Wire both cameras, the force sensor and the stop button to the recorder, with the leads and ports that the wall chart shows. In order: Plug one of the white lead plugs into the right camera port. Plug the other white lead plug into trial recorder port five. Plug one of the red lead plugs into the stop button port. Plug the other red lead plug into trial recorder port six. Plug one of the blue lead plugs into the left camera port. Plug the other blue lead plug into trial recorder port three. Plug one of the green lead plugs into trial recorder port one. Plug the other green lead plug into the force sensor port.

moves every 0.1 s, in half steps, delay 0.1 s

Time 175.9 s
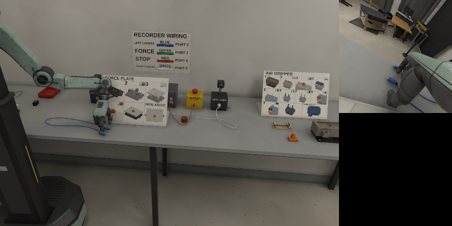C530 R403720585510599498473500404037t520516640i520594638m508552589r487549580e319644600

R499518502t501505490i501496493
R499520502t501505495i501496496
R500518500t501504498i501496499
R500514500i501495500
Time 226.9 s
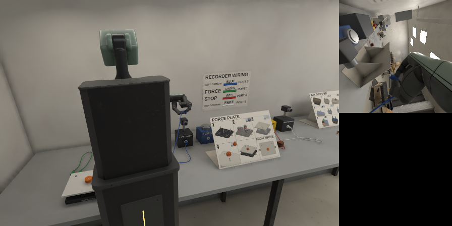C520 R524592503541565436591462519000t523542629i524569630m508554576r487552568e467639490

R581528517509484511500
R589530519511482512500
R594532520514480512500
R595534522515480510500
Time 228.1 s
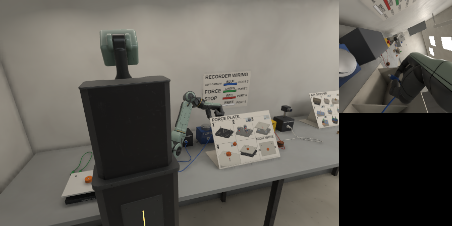C520 R583617518542584465588472538000t523542629i524569630m508554576r487552568e501639476

R588550521518504494500
R586552519519506493500
R584554520524506494500
R579558519528506495500
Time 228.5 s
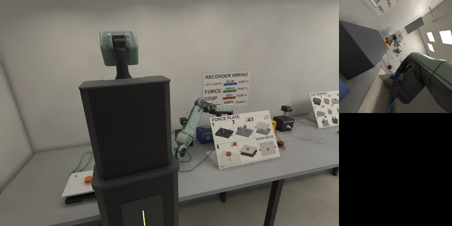C520 R601626522543586473589466531000t523542629i524569630m508554576r487552568e506639473

R571560519531504495500
R564560521534500498500
R554560523537496500500
R546560524536492502500
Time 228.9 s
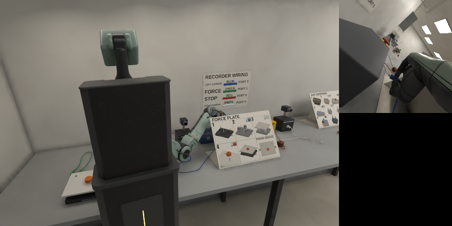C520 R617639527543590491589459520000t523542629i524569630m508554576r487552568e510638468

R536554523531490503500
R528544522527492502500
R517532517520494501500
R509520511513494501500
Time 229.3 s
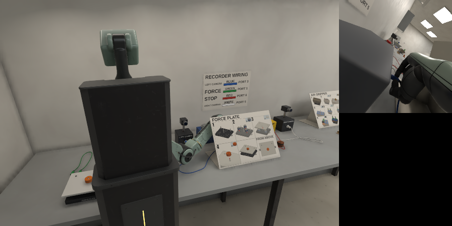C520 R625651533541590514589458515000t523542629i524569630m508554576r487552568e513640463

R503508505
hold
R499500502
hold
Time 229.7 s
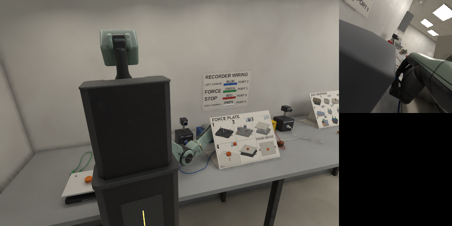C520 R626654535540590520589457515000t523542629i524569630m508554576r487552568e513640462

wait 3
R497494497498500499500
R494488495496502499500
R492480491491504498500
R488470487487506497500
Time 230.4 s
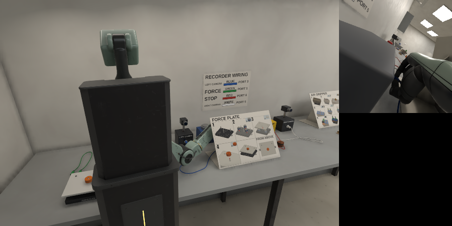C520 R626653534540590518589457515000t523542629i524569630m508554576r487552568e513640462

R483464483483508496500
R480462480480508496500
R480464483481508497500
R482468487483506498500
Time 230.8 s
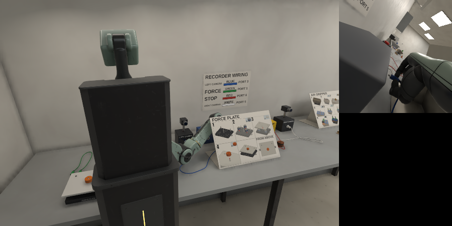C520 R623646530544590505588456516000t523542629i524569630m508554576r487552568e512640465

R487478491487504499500
R490486494491502498500
hold
hold
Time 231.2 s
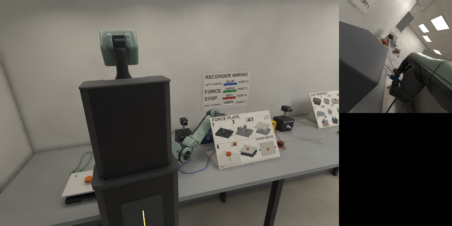C520 R619640527546589495588456517000t523542629i524569630m508554576r487552568e511639467

R501500498499500502500
hold
hold
hold
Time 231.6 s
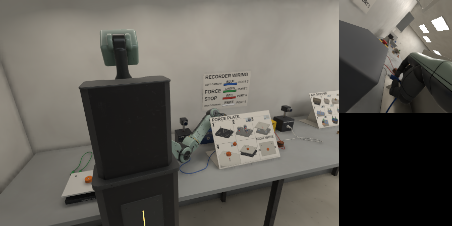C520 R619640527545589495588456517000t523542629i524569630m508554576r487552568e511639467

hold
R503504503503500500500
R508512507507498501500
R514524512511496502500
R520532517516492503500
R523538520520488504500
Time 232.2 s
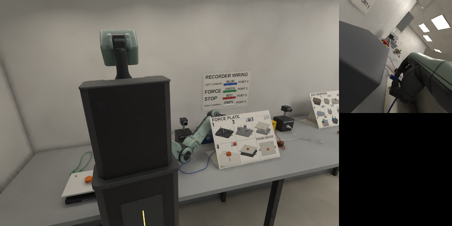C520 R622644529544590501588456516000t523542629i524569630m508554576r487552568e512639465

R521542521523486504500
R516538522519488503500
R511528520514490502500
R505516515510492501500
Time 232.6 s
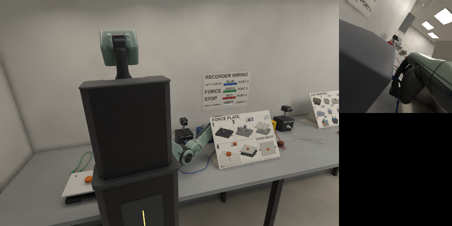C520 R625652534541590516588457518000t523542629i524569630m508554576r487552568e513640463

R501508511
hold
hold
R500500500
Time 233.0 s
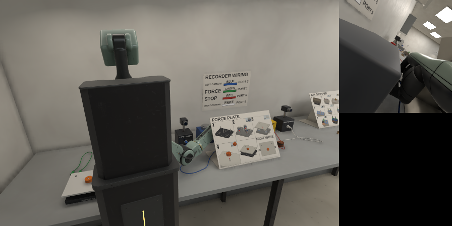C520 R626654537540589521588456519000t523542629i524569630m508554576r487552568e514640462

hold
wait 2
Rt501508496
hold
R499500502
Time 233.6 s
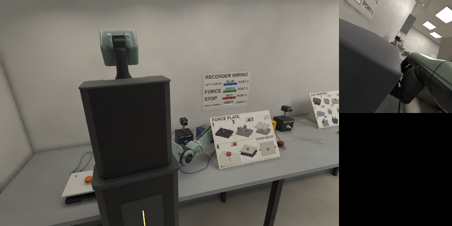C520 R626655537540589521588456519000t523542628i524569630m508554576r487552568e514640462

R497500503
R496498507
R496498510
R498500509
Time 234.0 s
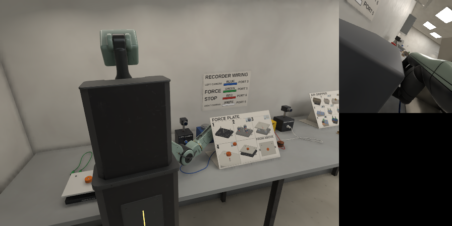C520 R626654538540589521588456519000t523542628i524569630m508554576r487552568e514640463

R499500504
hold
hold
hold
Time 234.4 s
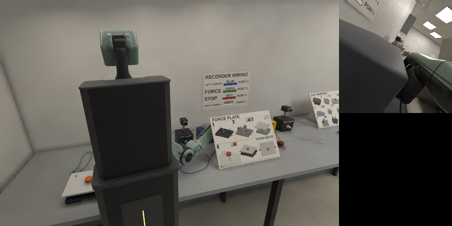C520 R626655539540589521588456519000t522542628i524569631m508554576r487552568e514640463

Rt502512494i503488493m500500501r500499500
Rt502516492i503485491
R499500504i503484491
R496500507502504501500t502516492i502483490m500500499
R494500510503506503500
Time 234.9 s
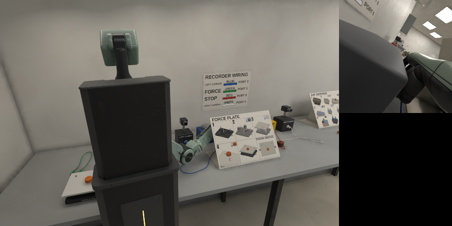C520 R626655539540589521588456519000t522544628i525569630m508554577r487551568e514639464

R492500512504506501500
R493502515504508501500
R493504515502508501500
R491504519502508501500
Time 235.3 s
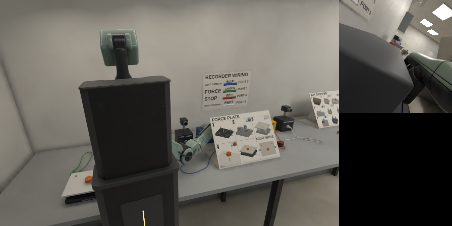C520 R625654540540589522589457513000t520544628i524569630m508554576r487551568e513639465

R490504521503508503500
R489502522
R489502525502502501500
R490502526500500500500
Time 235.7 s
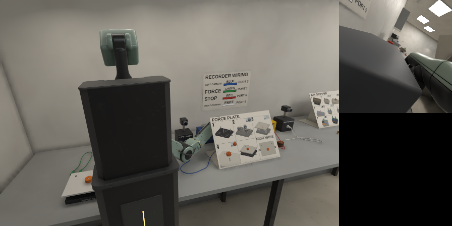C520 R625655541540589522591458507000t518544628i524569630m508554576r487551568e513637467

R490502526
R490502526
R490502526
R497502503 B500500500
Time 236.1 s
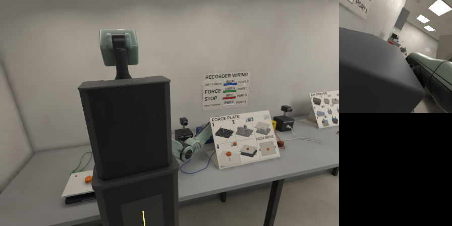C520 R625655542539589523591458507000t517544627i524569630m508554576r487551568e513637467

R497502503
hold
hold
R498502506
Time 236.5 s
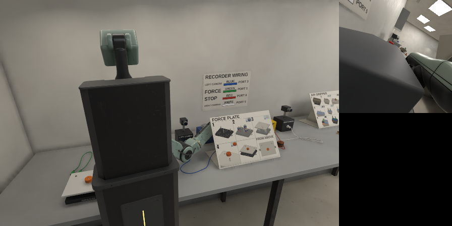C520 R625655542539589523591458507000t518544628i524569631m508554576r487551568e513638466

hold
R496500505
R497500500
R498500499
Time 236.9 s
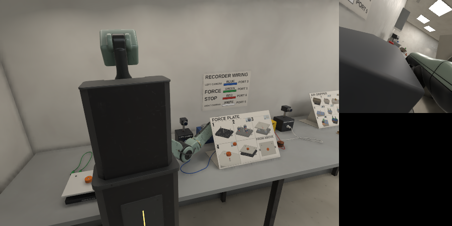C520 R625655542539589522591458507000t518544628i524569631m508554576r487551568e513638466

R497500497
hold
hold
R497500503t504513494i503486493
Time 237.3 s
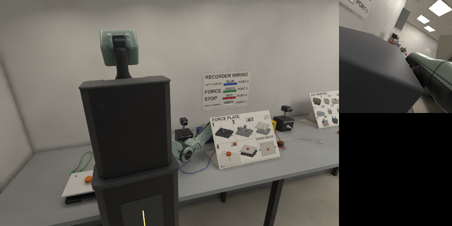C520 R624655541539589522591458507000t519544628i524569631m508554576r487551568e513638466

R498500506t501505498i501494498
R498500506t500499500i499500500
Ri499501500
Ri500501499
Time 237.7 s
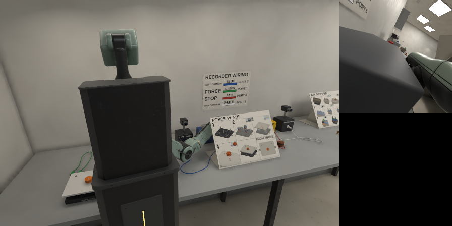C520 R625655541540589522591458507000t518543628i524569631m508554576r487551568e513638467

Rt501500499i500501499
R496498502t501498499i500502499
R494492498t502492502i499507500m500499503r500499503
R492484493t503491502i499507500m500498508r500499506
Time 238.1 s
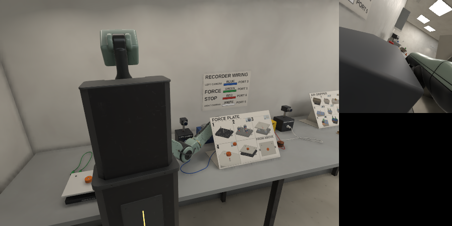C520 R624655542539589522591458507003t519541627i524572630m508554576r487551568e513638466

R491474486t504492501i499504500m500498509r500499506
R488470477m500499508r500499507
R491468468496502499500t501500500m500501506r500499506
R490466465489502498500t500503500r500499504
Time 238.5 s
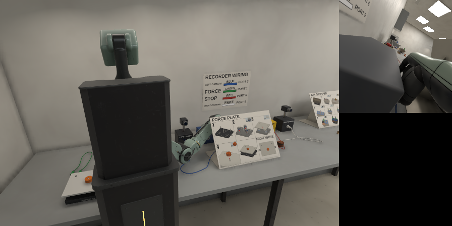C520 R622648537540589521590458507013t523532629i523578630m508552587r487549577e512640465

R488466465483502498500m500501502r500499502
R484470470476502497500m500500501
R481472473467502495500r500500501
R472472478464500495500
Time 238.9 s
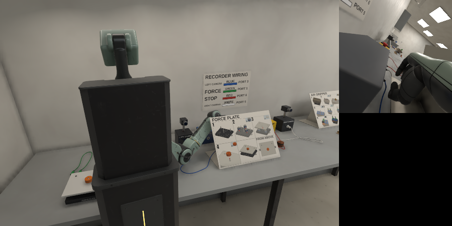C520 R619642530542590508589457512011t523535629i523578630m508552589r487548579e511641465

R462470486466496497500
R456470493469496499500
R454472498475496502500
R463478503482496503500
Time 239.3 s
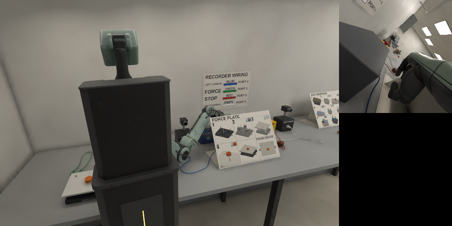C520 R611636526544589487588460524010t523535629i523578630m508552589r487549580e508640468

R475484505487496502500
R486492504
hold
hold
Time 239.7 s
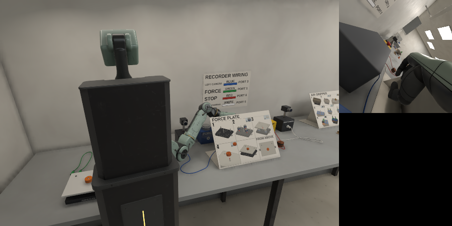C520 R606633527544588482588462529010t523535629i523578630m508552589r487549580e507639471

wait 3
R499498502
hold
R499500502
hold
hold
